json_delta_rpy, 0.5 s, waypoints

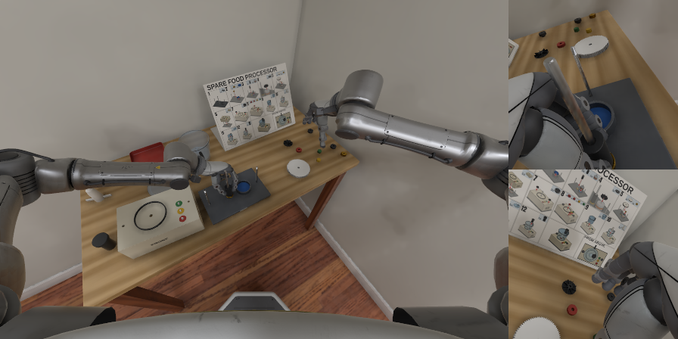R 641 -202 243, 0 0 -100, 98 20 0, 104, tips 9 -10 133, 25 112 135, 6 113 135, -11 113 131. L 530 98 55, -25 -19 -95, -63 78 1, 19, tips 15 -31 134, 26 -66 135, 7 -67 135, -11 -45 64. Base. Head 0 52. Camera 132 0 685, 62 0 -79, 0 -100 0

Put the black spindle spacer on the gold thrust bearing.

{"right": {"position": {"x": 0.0, "y": 0.3, "z": 0.0}, "rotation": {"roll": -0.1, "pitch": 0.0, "yaw": 0.0}, "thumb": {"thumb_x": 0.0, "thumb_y": 0.2, "thumb_z": 0.0}, "index": {"index_x": 0.1, "index_y": -0.1, "index_z": 0.0}, "middle": {"middle_x": 0.1, "middle_y": -0.1, "middle_z": 0.0}, "ring": {"ring_x": 0.0, "ring_y": -0.2, "ring_z": 0.1}}, "left": {"position": {"x": 0.0, "y": 0.1, "z": 0.4}, "grip": 0.23, "thumb": {"thumb_x": -0.2, "thumb_y": 3.2, "thumb_z": 0.2}, "index": {"index_x": -0.3, "index_y": -3.3, "index_z": 0.1}, "middle": {"middle_x": 0.0, "middle_y": -3.3, "middle_z": 0.1}, "ring": {"ring_x": 0.0, "ring_y": 0.0, "ring_z": -1.1}}, "base": {"forward": -0.1, "left": 0.2, "turn_left": 0.0}}
